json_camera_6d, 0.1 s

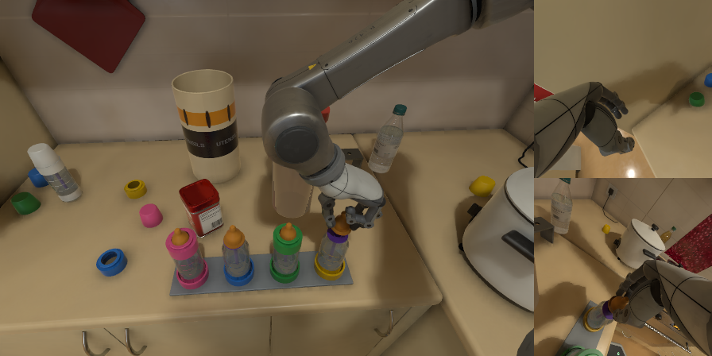R 139 77 472, 0 74 67, 100 -3 4, 24, tips 15 30 135, 26 70 136, 7 69 135, -11 44 70. L -589 29 358, 0 74 67, 100 3 -3, 46, tips 13 -19 134, 26 -81 135, 7 -81 135, -11 -44 71. Base. Head -13 42. Camera 546, 0 -74 -67
{"right": {"position": [0.139, 0.077, 0.472], "rotation": [-0.051, -0.671, 0.739, 0.999, -0.032, 0.040], "gripper": 0.024, "thumb": [0.015, 0.030, 0.135], "index": [0.026, 0.070, 0.136], "middle": [0.007, 0.069, 0.135], "ring": [-0.011, 0.044, 0.070]}, "left": {"position": [-0.589, 0.029, 0.358], "rotation": [0.037, -0.674, 0.738, 0.999, 0.026, -0.026], "gripper": 0.046, "thumb": [0.013, -0.019, 0.134], "index": [0.026, -0.081, 0.135], "middle": [0.007, -0.081, 0.135], "ring": [-0.011, -0.044, 0.071]}, "base": [0.000, 0.000, 0.000], "head": [-0.227, 0.734]}

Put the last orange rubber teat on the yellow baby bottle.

{"right": {"position": [0.139, 0.082, 0.476], "rotation": [-0.052, -0.673, 0.738, 0.999, -0.034, 0.040], "gripper": 0.020, "thumb": [0.015, 0.033, 0.134], "index": [0.025, 0.069, 0.136], "middle": [0.007, 0.068, 0.136], "ring": [-0.011, 0.044, 0.070]}, "left": {"position": [-0.590, 0.029, 0.358], "rotation": [0.037, -0.674, 0.738, 0.999, 0.026, -0.026], "gripper": 0.046, "thumb": [0.014, -0.019, 0.134], "index": [0.026, -0.082, 0.135], "middle": [0.007, -0.081, 0.135], "ring": [-0.011, -0.044, 0.071]}, "base": [0.000, 0.000, 0.000], "head": [-0.225, 0.734]}
